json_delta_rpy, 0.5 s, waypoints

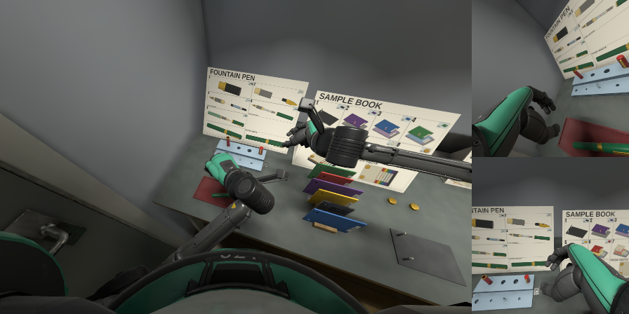R 448 -161 203, 35 45 -82, 79 -61 0, 30, tips 15 24 124, 24 69 126, 7 69 125, -10 40 66, -22 39 59. L 359 55 138, 21 31 -93, -86 -40 -33, 27, tips 15 -26 124, 24 -68 125, 7 -68 125, -10 -40 66, -21 -39 59. Base. Head 1 50. Camera 98 1 572, 60 1 -80, 2 -100 0

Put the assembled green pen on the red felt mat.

{"right": {"position": {"x": 0.1, "y": 0.1, "z": -0.1}, "grip": 0.31, "thumb": {"thumb_x": 0.1, "thumb_y": -0.4, "thumb_z": 0.1}, "middle": {"middle_x": -0.6, "middle_y": -0.5, "middle_z": 0.2}, "ring": {"ring_x": -0.1, "ring_y": -0.1, "ring_z": -0.6}, "little": {"little_x": 0.2, "little_y": 0.1, "little_z": 0.0}}, "left": {"position": {"x": 3.1, "y": 1.6, "z": 16.8}, "rotation": {"roll": -5.3, "pitch": -2.4, "yaw": 1.8}, "thumb": {"thumb_x": 0.5, "thumb_y": 0.5, "thumb_z": -0.2}, "index": {"index_x": 0.0, "index_y": 0.2, "index_z": 0.0}, "middle": {"middle_x": 0.0, "middle_y": 0.1, "middle_z": 0.0}, "ring": {"ring_x": 0.0, "ring_y": 0.1, "ring_z": -0.1}, "little": {"little_x": 0.3, "little_y": 0.0, "little_z": 0.0}}, "base": {"forward": 0.1, "left": 0.0, "turn_left": 0.0}, "head": {"pan": -0.1, "tilt": 0.0}}
